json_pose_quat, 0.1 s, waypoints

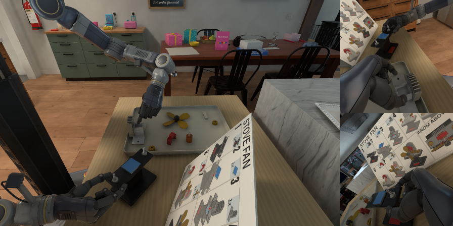R 539 -62 84, 15 97 -18, 99 -15 0, 28, tips 15 18 124, 15 78 125, 6 44 71, -10 40 62, -21 39 57. L 434 210 97, -41 -25 -88, -50 86 -1, 33, tips 15 -14 124, 15 -80 125, 6 -43 74, -10 -40 66, -21 -39 60. Base. Camera 801 -249 497, -37 74 -56, 90 45 -1
{"right": {"position": [0.539, -0.062, 0.084], "rotation": [0.419, -0.584, -0.498, -0.485], "gripper": 0.028, "thumb": [0.015, 0.018, 0.124], "index": [0.015, 0.078, 0.125], "middle": [0.006, 0.044, 0.071], "ring": [-0.010, 0.040, 0.062], "little": [-0.021, 0.039, 0.057]}, "left": {"position": [0.434, 0.210, 0.097], "rotation": [0.239, 0.251, -0.935, 0.069], "gripper": 0.033, "thumb": [0.015, -0.014, 0.124], "index": [0.015, -0.080, 0.125], "middle": [0.006, -0.043, 0.074], "ring": [-0.010, -0.040, 0.066], "little": [-0.021, -0.039, 0.060]}, "base": [0.000, 0.000, 0.000]}

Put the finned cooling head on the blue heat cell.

{"right": {"position": [0.539, -0.063, 0.084], "rotation": [0.418, -0.585, -0.500, -0.482], "gripper": 0.014, "thumb": [0.018, 0.052, 0.114], "index": [0.019, 0.044, 0.115], "middle": [0.006, 0.044, 0.067], "ring": [-0.010, 0.040, 0.058], "little": [-0.021, 0.039, 0.054]}, "left": {"position": [0.435, 0.215, 0.071], "rotation": [0.252, 0.243, -0.934, 0.065], "index": [0.015, -0.081, 0.125], "middle": [0.006, -0.043, 0.075], "ring": [-0.010, -0.041, 0.066], "little": [-0.020, -0.039, 0.059]}}
